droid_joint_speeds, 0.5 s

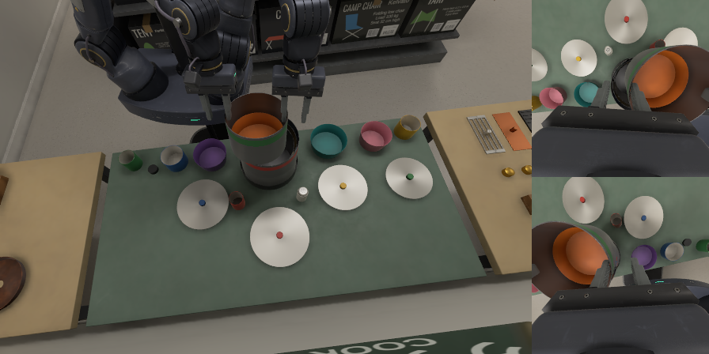R joints -84 48 -28 78 -2 67 59, 309 218 324, 26 3 -96, 5 -100 -1, 39. L joints 6 -17 -20 113 -18 61 -22, 304 409 324, 26 -1 -97, 2 -100 2, 38. Torso joints 544. Base. Camera 691 396 831, -39 -8 -92, -9 99 -4

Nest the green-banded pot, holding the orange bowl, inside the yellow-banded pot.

[-0.08, 0.09, 0.04, -0.01, 0.03, -0.04, 0.11, 0.67, 0.04, -0.04, -0.19, 0.06, 0.01, -0.08, -0.22, 0.68, 0.000, 0.000, 0.000, 0.000]
